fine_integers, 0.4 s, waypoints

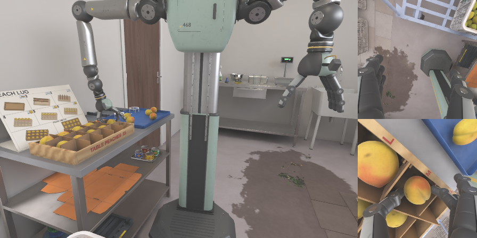R 18 -516 65, -17 23 -96, -55 79 29, 49, tips 0 -34 145, 23 78 145, 0 33 146, -23 78 145. L 431 364 304, 0 0 -100, 0 -100 0, 126, tips 0 76 145, 23 -74 147, 0 -74 147, -23 -74 147. Base. Camera 1098 89 421, -95 -17 -27, -18 98 2
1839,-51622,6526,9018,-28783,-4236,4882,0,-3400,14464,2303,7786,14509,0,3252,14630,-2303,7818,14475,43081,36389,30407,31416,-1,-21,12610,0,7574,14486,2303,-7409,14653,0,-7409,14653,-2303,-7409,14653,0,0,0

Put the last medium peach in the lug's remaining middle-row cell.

1746,-51527,6124,9031,-28781,-4164,3360,0,-2167,14257,2303,7841,14471,0,1342,14198,-2303,7841,14465,43120,36507,30349,31404,-2,-12,12610,0,7576,14485,2303,-7410,14652,0,-7410,14652,-2303,-7410,14652,12,7,1
